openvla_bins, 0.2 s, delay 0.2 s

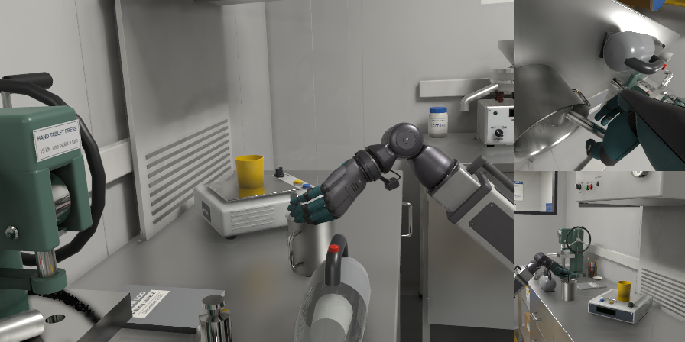R 90 72 1082, -82 21 53, -27 67 -69, 35, tips 15 22 122, 21 73 123, 4 73 123, -12 74 120, -27 74 107. Camera 1315, -6 -97 -22

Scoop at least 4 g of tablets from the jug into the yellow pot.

128 128 128 128 128 128 46 128 133 128 128 123 128 128 122 128 128 122 128 128 126 128
